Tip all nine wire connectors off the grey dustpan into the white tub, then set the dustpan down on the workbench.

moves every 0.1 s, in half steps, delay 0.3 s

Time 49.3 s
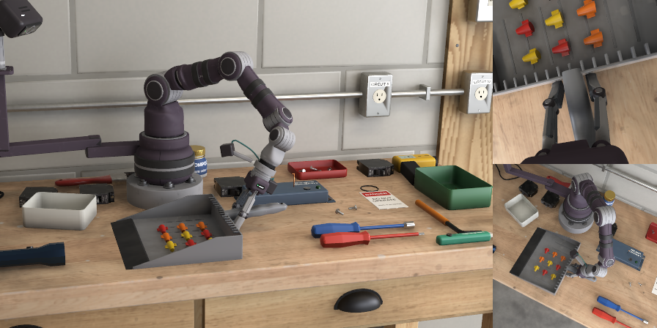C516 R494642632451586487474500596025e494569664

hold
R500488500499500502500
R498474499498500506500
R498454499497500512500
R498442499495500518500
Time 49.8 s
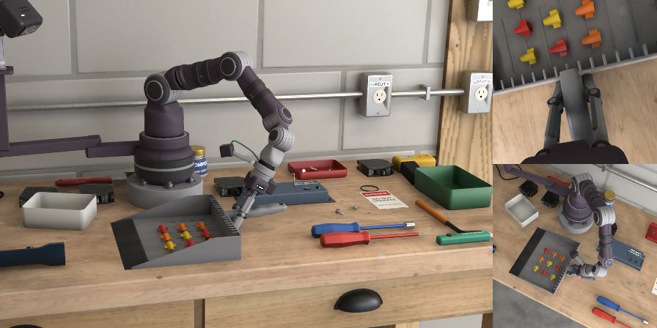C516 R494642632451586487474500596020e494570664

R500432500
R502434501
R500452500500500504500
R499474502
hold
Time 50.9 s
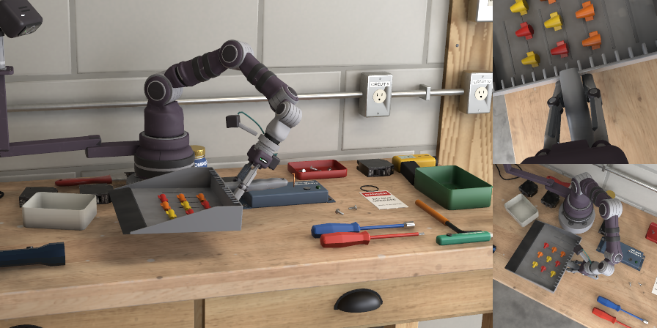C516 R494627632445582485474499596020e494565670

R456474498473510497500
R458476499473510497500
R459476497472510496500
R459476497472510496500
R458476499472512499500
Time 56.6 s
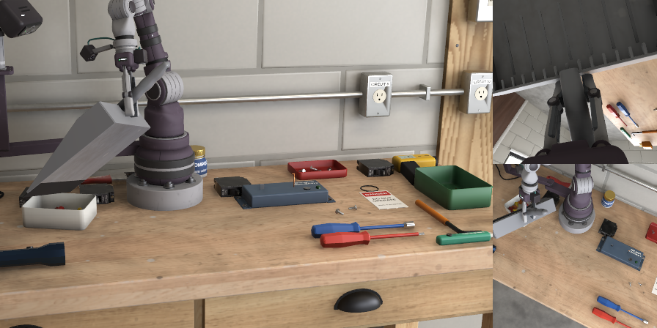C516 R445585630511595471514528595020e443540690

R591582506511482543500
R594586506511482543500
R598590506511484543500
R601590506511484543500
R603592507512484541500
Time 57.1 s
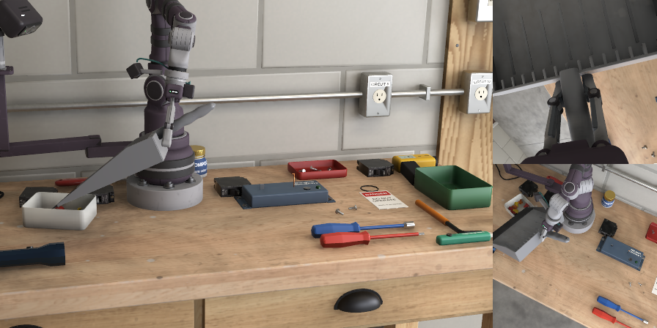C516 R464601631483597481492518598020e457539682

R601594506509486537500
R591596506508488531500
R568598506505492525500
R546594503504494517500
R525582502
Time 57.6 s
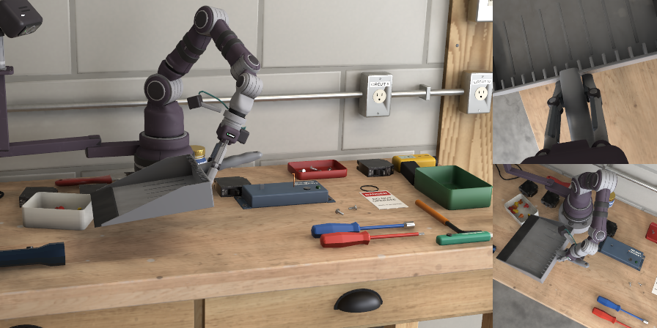C516 R484619632458589485478506597020e483550672

R514566500
R507546500
R503532499
R502518501
hold
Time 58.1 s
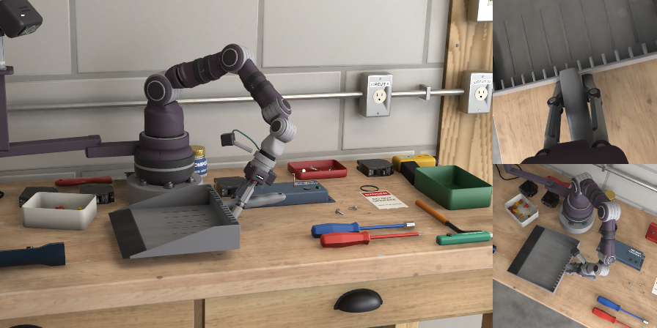C516 R494638632449585486474500596020e495568668

hold
R500500500
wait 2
R500500500499500502540
R500498500499500502540
R500498500499500502540
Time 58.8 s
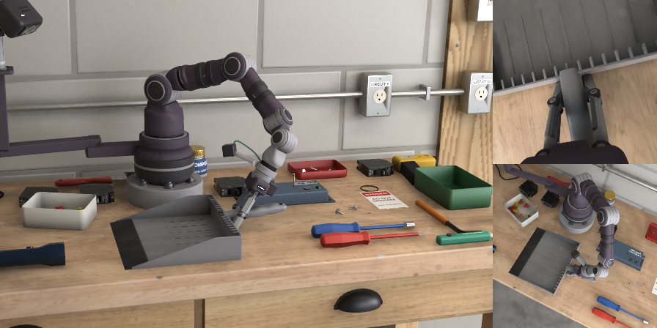C516 R494642632448584486474500596020e496571667

R502498501500500500540
R503498499500500500540
R504492500500500500540
R514470504500500500540
R525442506
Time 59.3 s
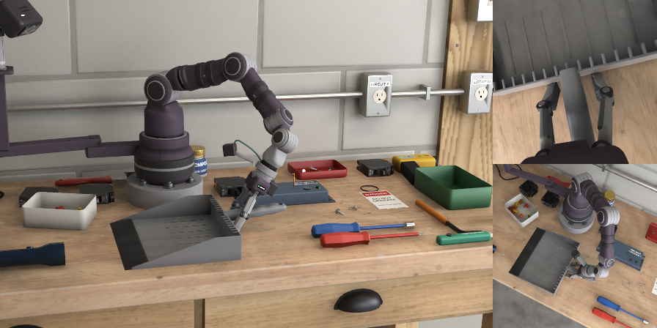C516 R494642633448584485474500596047e496571667

R528412508
R526394507
R517390506
R509402504
R503434502502500501500
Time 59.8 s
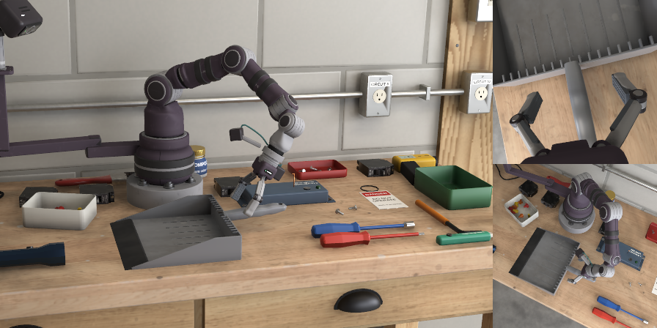C516 R498632633448584485474501596090e496568669

R502464501
hold
hold
hold
hold
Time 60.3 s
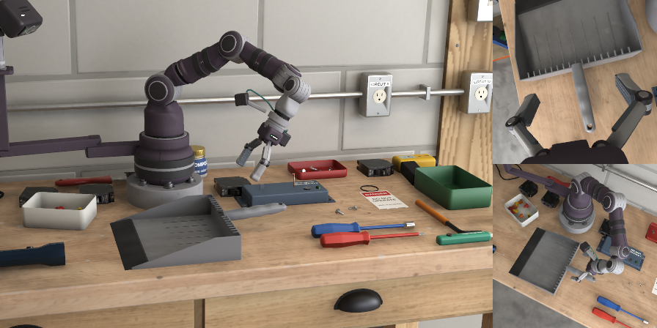C516 R500616634448584486474500596091e494561673

hold
hold
hold
hold
hold
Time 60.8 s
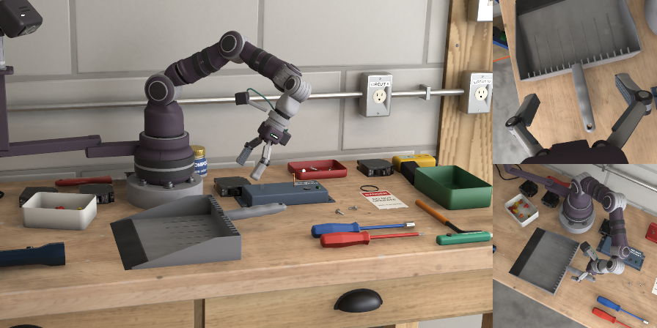C516 R500616634448584486474500596091e494561673

hold
hold
hold
hold
hold
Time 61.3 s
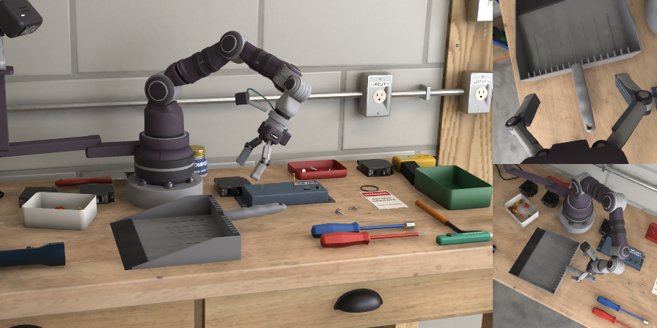C516 R500616634448584486474500596091e494561673

done
